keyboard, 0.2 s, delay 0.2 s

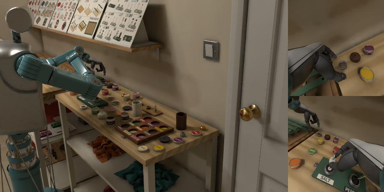R -381 535 1788, -28 90 34, 83 5 55, 9, tips 16 31 124, 16 65 125, 7 44 64. L -344 572 2080, 21 92 -33, -83 -1 -55, 42, tips 15 -7 124, 15 -86 125, 6 -43 74. Base. Camera 656, -1 34 94, 100 4 0

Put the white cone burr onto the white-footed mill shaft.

R> f22 x9 L> x1
